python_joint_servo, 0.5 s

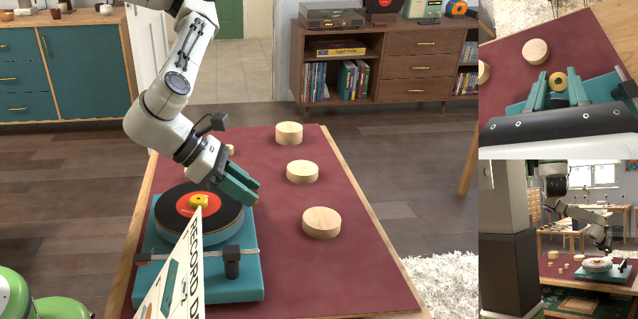R joints -35 74 123 127 -6 -82 77, 736 -144 139, 75 -13 -64, -16 -99 0, 29. Torso joints 558. Base. Camera 698 -757 562, 3 87 -50, 100 -5 -3
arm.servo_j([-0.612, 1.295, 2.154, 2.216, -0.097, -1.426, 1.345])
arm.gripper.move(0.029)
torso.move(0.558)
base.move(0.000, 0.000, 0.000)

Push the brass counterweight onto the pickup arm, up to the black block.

arm.servo_j([-0.613, 1.295, 2.155, 2.218, -0.096, -1.428, 1.345])
arm.gripper.move(0.000)
base.move(0.044, -0.048, 0.000)
